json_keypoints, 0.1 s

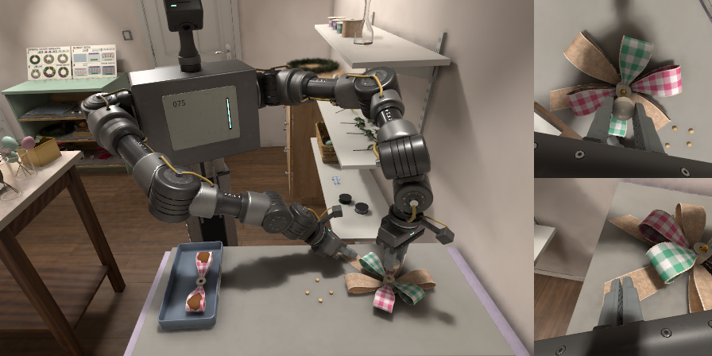R 525 280 36, 25 73 -64, 96 -11 25, 3. L 646 306 109, 0 0 -100, 19 -98 0, 26. Base. Camera 1022 -162 688, -79 31 -53, 39 92 -4
{"right": {"points": [494.8, 192.6, 112.2, 514.0, 281.3, 32.9, 535.9, 278.8, 38.6]}, "left": {"points": [646.9, 305.7, 229.4, 650.7, 283.1, 109.4, 642.1, 328.6, 109.5]}, "base": [0.0, 0.0, 0.000]}

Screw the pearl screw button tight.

{"right": {"points": [495.5, 192.6, 109.4, 512.8, 281.0, 29.0, 538.3, 278.1, 35.6]}, "left": {"points": [648.1, 305.5, 228.1, 651.3, 286.2, 108.1, 643.9, 325.1, 108.1]}}
